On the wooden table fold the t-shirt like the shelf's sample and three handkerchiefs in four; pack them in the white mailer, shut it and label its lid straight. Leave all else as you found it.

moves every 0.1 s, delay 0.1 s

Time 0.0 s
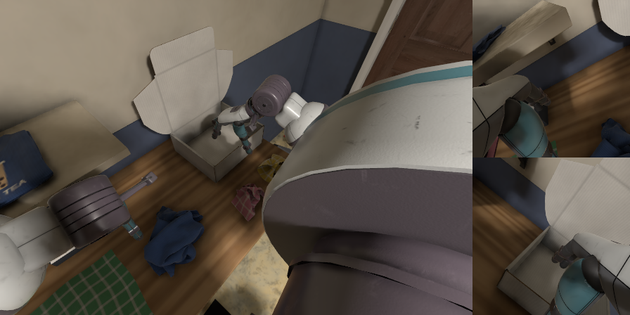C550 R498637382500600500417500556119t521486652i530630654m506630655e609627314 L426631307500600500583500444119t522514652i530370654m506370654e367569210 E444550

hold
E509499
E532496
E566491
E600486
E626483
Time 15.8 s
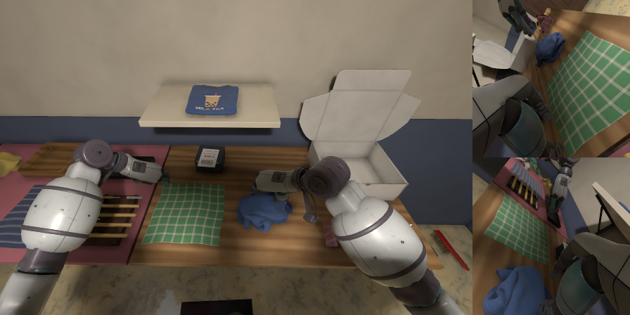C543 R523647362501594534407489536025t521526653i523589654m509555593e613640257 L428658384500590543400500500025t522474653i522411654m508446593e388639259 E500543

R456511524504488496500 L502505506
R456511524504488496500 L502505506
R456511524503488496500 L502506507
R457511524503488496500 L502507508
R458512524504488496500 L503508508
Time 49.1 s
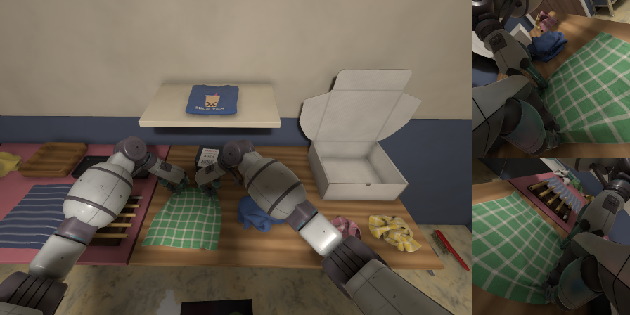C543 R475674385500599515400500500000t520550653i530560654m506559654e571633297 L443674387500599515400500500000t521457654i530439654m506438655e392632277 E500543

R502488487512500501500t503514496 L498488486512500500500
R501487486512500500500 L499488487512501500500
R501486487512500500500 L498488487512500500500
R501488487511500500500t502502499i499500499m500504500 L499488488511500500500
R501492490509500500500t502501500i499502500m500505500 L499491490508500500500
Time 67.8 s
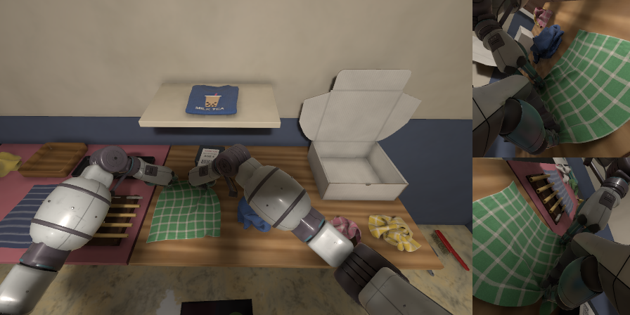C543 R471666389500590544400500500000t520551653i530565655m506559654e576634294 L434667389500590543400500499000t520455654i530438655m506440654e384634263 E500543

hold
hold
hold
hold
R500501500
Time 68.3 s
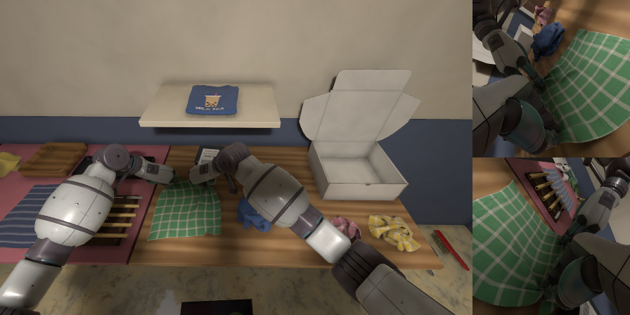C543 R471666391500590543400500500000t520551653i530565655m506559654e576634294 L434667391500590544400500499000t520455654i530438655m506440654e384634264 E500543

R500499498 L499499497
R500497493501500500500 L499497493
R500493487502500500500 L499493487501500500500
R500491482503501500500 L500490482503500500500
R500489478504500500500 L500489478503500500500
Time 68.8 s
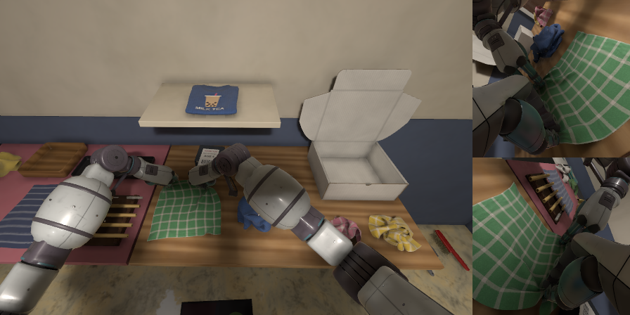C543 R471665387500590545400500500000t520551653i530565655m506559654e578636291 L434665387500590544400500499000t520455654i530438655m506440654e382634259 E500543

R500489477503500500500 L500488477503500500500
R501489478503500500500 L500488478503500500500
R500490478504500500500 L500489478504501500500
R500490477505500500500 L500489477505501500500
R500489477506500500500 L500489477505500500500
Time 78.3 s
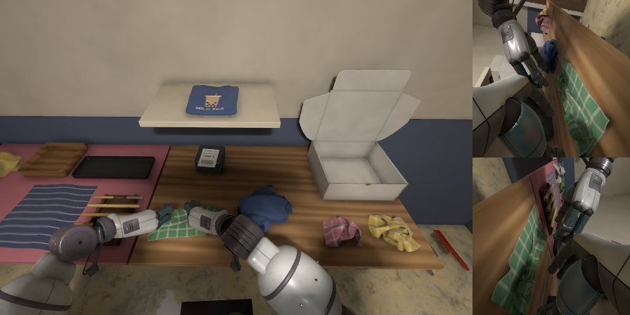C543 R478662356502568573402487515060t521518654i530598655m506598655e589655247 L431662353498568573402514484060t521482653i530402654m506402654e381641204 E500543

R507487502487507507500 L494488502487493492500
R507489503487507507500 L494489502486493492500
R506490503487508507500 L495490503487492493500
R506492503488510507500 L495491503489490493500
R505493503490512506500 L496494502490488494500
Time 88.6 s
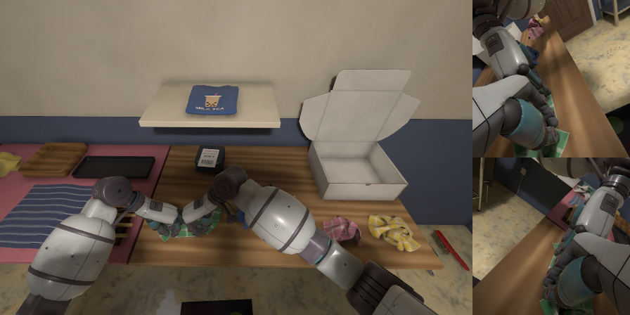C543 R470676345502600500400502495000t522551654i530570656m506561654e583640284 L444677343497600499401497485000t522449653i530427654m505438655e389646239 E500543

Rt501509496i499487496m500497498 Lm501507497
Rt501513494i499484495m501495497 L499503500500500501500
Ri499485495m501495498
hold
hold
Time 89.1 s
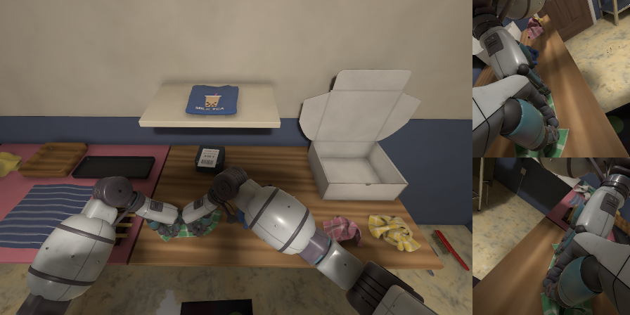C543 R470676345502600500400502495000t521555652i531567656m506559653e583640284 L444677343497600500401497485000t523448653i530429654m506438655e389646239 E500543

R502501500 L498500500
R502498500 L498497500
R502493501501501499500 L498492500500501499500
R502489501501502500500 L499488500500502499500
R501487499500502501500 L499486500500503499500
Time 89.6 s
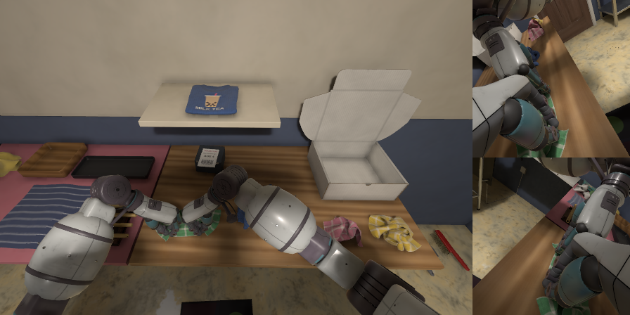C543 R471673345503600501400503496000t522555652i531566656m506559653e584639284 L443674343498600500401498486000t523448653i530429654m506438655e388645239 E500543

R501488499500502501500 L500487499500503499500
R501490500500502501500 L500490500
R500493500 L499494500499501499500
R500497500 L499497500
hold
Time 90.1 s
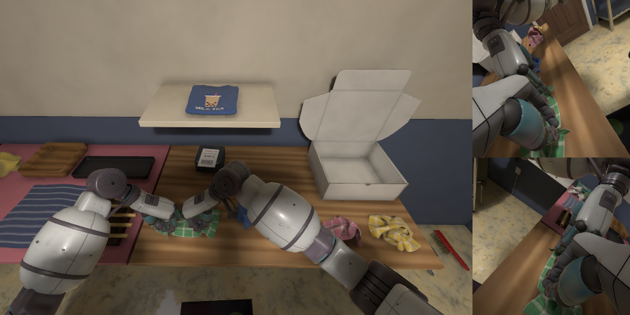C543 R471668345501600501400501499000t522555652i531566656m506559653e585639285 L443669343499600500401499489000t523448653i530429654m506438655e387644242 E500543

hold
Rt500501500i499496498m500504500
hold
Rt500501500
Rt500499500i500496499m499503501
hold
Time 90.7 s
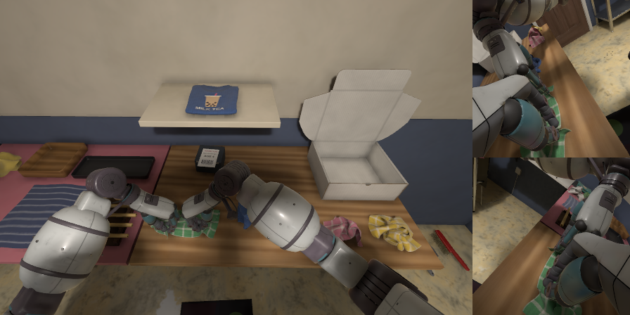C543 R471669345501600500400501499000t522555652i530568656m506562653e585639285 L443669343499600499401499489000t523448653i530429654m506438655e387644242 E500543

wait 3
Rm501500500
Rm501499500
hold
Rt500501499
hold
hold
R504497499499504501500t500501500i500499499m500501500 L500494500501501499500
R509493499499507503500t500488502i500511501m499510501 L500488500501501497500
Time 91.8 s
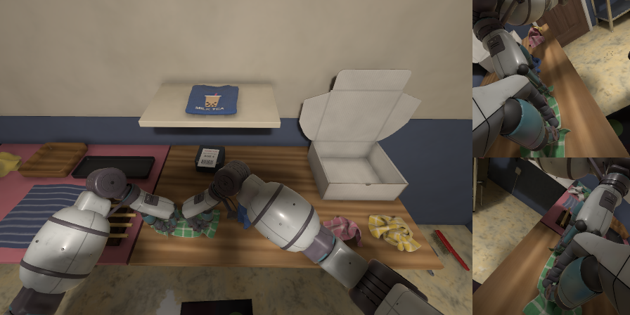C543 R471668345501600500400501499000t521552652i531566655m506563654e585639284 L443669343499600500401499489000t523448653i530429654m506438655e387644242 E500543

R515488499499511506500t500471502i501531502m499525502 L500480501500502494500
R518486498498514508500t500462501i501533501m500537501 L501475501500503492500e502500506
R520485497498515508500t500470499i499520498m500529499 L501472502501503492500e503500508
R520485497498515508500i499513498m501517499 L501473502500503492500
R519484498498515508500i499507498m500506499 L500473502500503492500
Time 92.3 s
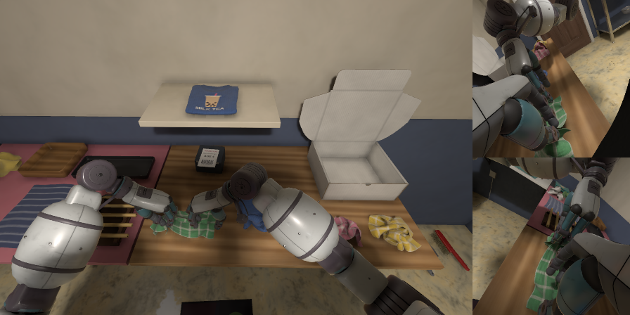C543 R479662344490599498403490522062t521515654i531597656m506599655e595642273 L443657343511599501401511494000t523448653i530429654m506438655e387643245 E500543

R518485498497515508500t501499500i499505499m500503500 L500473502500503492500
R518486498497515508500 L501473502500503492500
R518487497498515508500 L501473502500502492500e494493508
R516487497497515508500 L502474501500502492500e486489506
R513488497496514509500 L502473501500501491500e489491505
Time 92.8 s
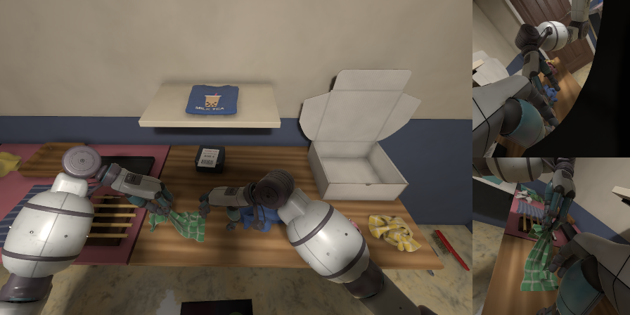C543 R488654343474597499415478548070t522513653i530603654m506603655e602646258 L444642344525597501403525498000t523448653i530429654m506438655e384640249 E500543

R511491498493513509500 L502474501498498491500
R511491499492512509500 L502474501497496491500
R510492499491511510500 L504475500497496492500
R509493498491511510500 L505475500497496492500
R507494498491511510500 L505475499497496492500
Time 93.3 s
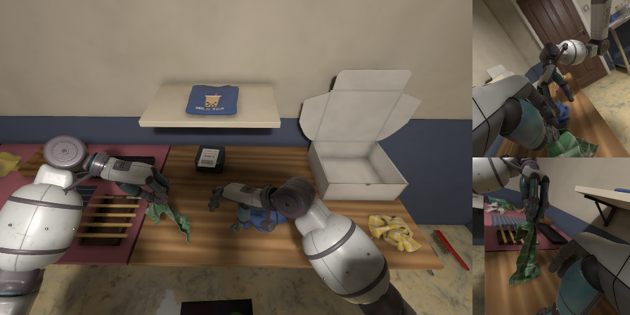C543 R493648341457590493433473569070t522513653i530603654m506603655e603649247 L446628344540592499408539493000t523448653i530429654m506438655e384640251 E500543

R507494498491511510500 L504475499497496491500
R507494498491511510500 L504475499497496491500
R506494498491511510500e490509477 L504475500497495491500
R506494497491511510500e488509477 L504474500497495492500
R506495497491511510500e489508477 L504475499497496492500
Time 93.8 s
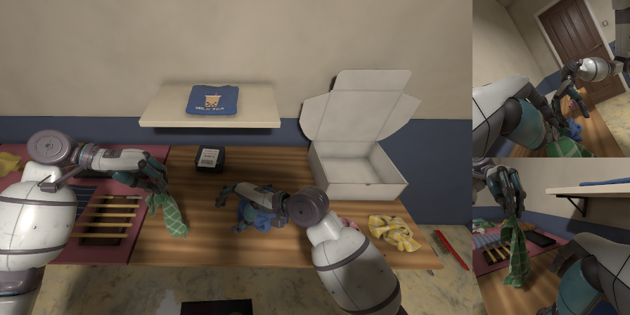C543 R496644340439579490453475585070t522513653i530603654m506603655e599653235 L449614344553584498416552483000t523448653i530429654m506438655e387641251 E500543

R506495498491511510500e489507477 L504474499497496491500
R506495498491511510500e487507477 L505475499497496491500
R506494497491511510500e486506477 L505475499498496492500
R506494497491511510500e485506477 L505476499498496492500
R506495497491511510500e483506477 L504475499497495491500
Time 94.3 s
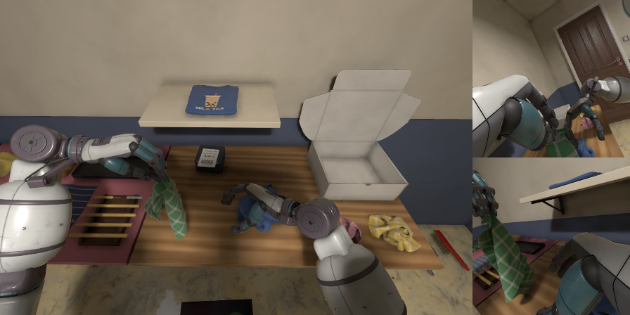C543 R499641339424565491475483595070t522513653i530603654m506603655e592657223 L452600344565576498426563475000t523448653i530429654m506438655e391643253 E500543

R505496496491511510500e481506477 L504475500497495491500
R505495497491511510500e480506477 L505475499497496491500
R505494497491510509500e480505479 L505476499497496492500
R505496497493508508500 L504481499498497493500
R504496498495506506500 L502486500499498495500
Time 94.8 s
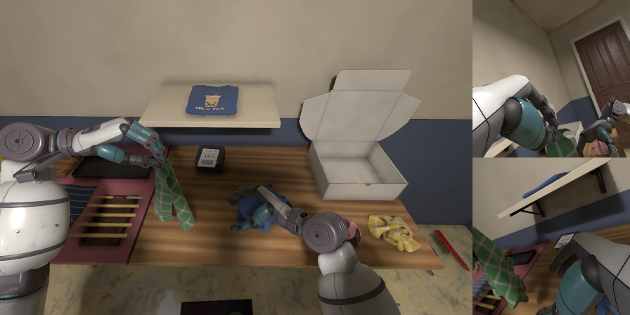C543 R501637338413549498496497600070t522513653i530603654m506603655e583659212 L455587343576565500439571466000t523448653i530429654m506438655e394644254 E500543

L501493500499499497500e506503501
hold
R500501500500501500500
R500501500
R500500500500500500500
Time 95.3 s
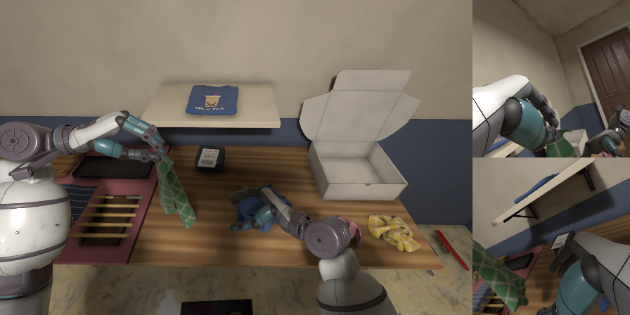C543 R502637337411545500500500600070t522513653i530603654m506603655e580660210 L455584343578562500442573464000t523448653i530429654m506438655e396645254 E500543

hold
hold
hold
hold
hold
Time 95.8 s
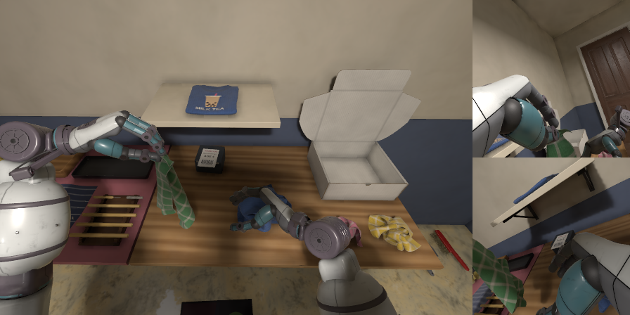C543 R502637337411545500500500600070t522513653i530603654m506603655e581660210 L455584343578562500442573464000t523448653i530429654m506438655e396645254 E500543

hold
hold
hold
hold
hold
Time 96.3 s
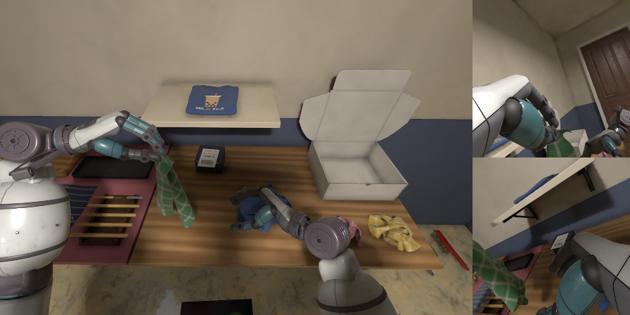C543 R502637337411545500500500600070t522513653i530603654m506603655e581660210 L455584343578562500442573464000t523448653i530429654m506438655e396645254 E500543

hold
hold
hold
hold
hold
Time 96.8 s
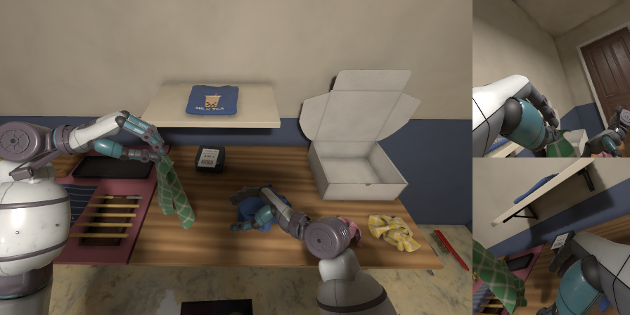C543 R502637337411545500500500600070t522513653i530603654m506603655e581660210 L455584343578562500442573464000t523448653i530429654m506438655e396645254 E500543

hold
hold
hold
hold
hold
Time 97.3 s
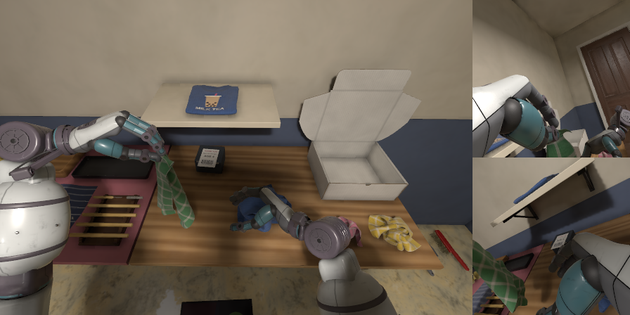C543 R502637337411545500500500600070t522513653i530603654m506603655e581660210 L455584343578562500442573464000t523448653i530429654m506438655e396645254 E500543

hold
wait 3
L500500501
L500500502 B498500500
L500500504 B497500500
L500500504 B495500500
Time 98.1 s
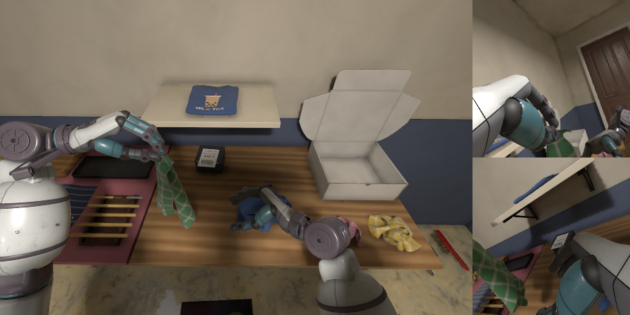C543 R502637337411545500500500600070t522513653i530603654m506603655e581660210 L455584344578562500442573464000t523448653i530429654m506438655e396645254 E500543

L500499506 B493500500
L501500508500499500500 B492500500
L500500509 B491500500
L500500511 B489500500
L500500513 B487500500
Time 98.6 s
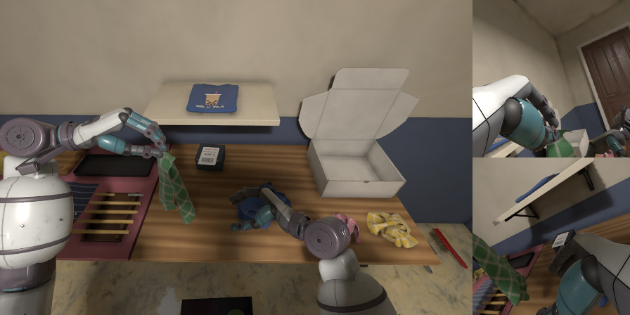C543 R502637337411545500500500600070t522513653i530603654m506603655e581660210 L455584348578562500442573464000t523448653i530429654m506438655e396644257 E500543

L500500513 B486500500
L500499514 B486500500
L500499515 B485500500
L500501516 B484500500
L500500517 B484500500
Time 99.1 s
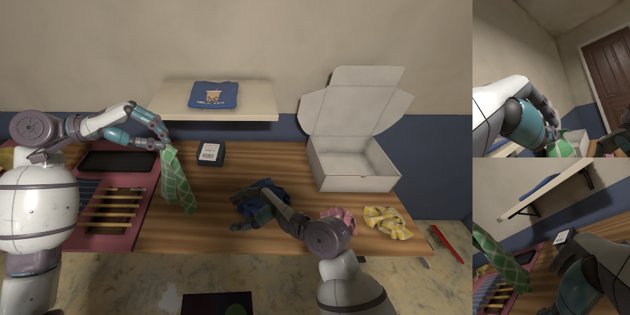C543 R502637337411545500500500600070t522513653i530603654m506603655e581660209 L455584356578562500442573464000t523448653i530429654m506438655e397642263 E500543

L499499517 B483500500
L499500517 B483500500
L500501517 B483500500
L500500517 B483500499
L500499517 B483500499
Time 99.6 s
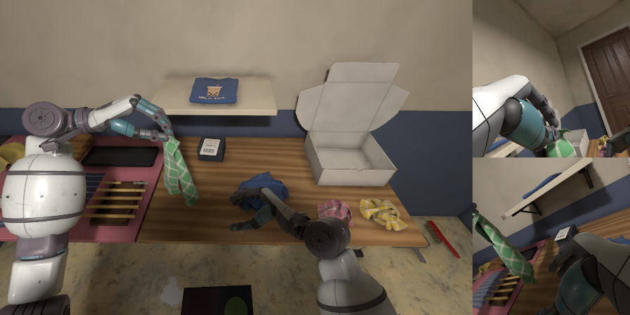C543 R502637337411545500500500600070t522513653i530603654m506603655e581660209 L455584365578562500442573464000t523448653i530429654m506438655e398639270 E500543

L500500517 B483500500
L500500516 B484500500
L500500515e506496512 B485500500
L500500515 B486500500
L500500514 B487500500
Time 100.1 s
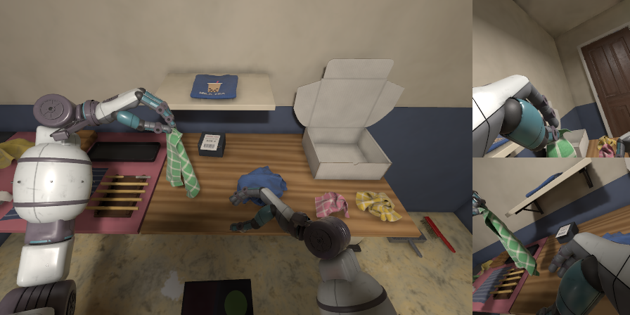C543 R502637337411545500500500600070t522513653i530603654m506603655e581660210 L455584373578562500442573464000t523448653i530429654m506438655e400636277 E500543

L500501512 B488500500
L500500511 B489500500
L500500510 B490500500
L500500508 B492500500
L500500506 B493500500
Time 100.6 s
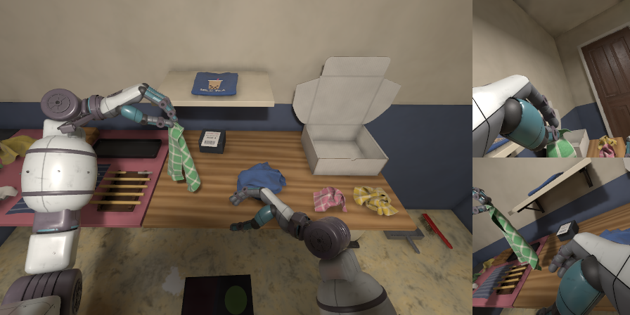C543 R502637337411545500500500600070t522513653i530603654m506603655e581660210 L455584379578562500442573464000t523448653i530429654m506438655e401634281 E500543

L500500505 B495500500
L500500504 B497500500
hold
hold
hold
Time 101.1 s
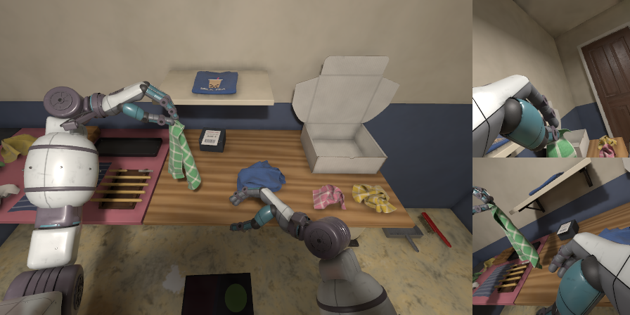C543 R502637337411545500500500600070t522513653i530603654m506603655e581660210 L455584381578562500442573464000t523448653i530429654m506438655e401633283 E500543

hold
hold
hold
hold
hold
